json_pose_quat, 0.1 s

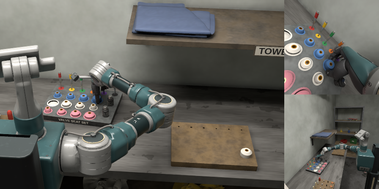R 668 -79 42, 3 1 -100, 98 21 3, 36, tips 14 20 125, 24 72 126, 7 71 125, -10 43 56, -22 42 51. Base. Camera -797 -336 1058, 83 3 -56, 5 -100 2
{"arm": {"position": [0.668, -0.079, 0.042], "rotation": [0.009, 0.628, 0.778, 0.012], "gripper": 0.036, "thumb": [0.014, 0.020, 0.125], "index": [0.024, 0.072, 0.126], "middle": [0.007, 0.071, 0.125], "ring": [-0.010, 0.043, 0.056], "little": [-0.022, 0.042, 0.051]}, "base": [0.000, 0.000, 0.000]}

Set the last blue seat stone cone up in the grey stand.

{"arm": {"position": [0.667, -0.079, 0.041], "gripper": 0.040, "thumb": [0.015, 0.019, 0.125], "index": [0.024, 0.074, 0.125], "middle": [0.007, 0.073, 0.125], "ring": [-0.011, 0.043, 0.056], "little": [-0.021, 0.041, 0.051]}}
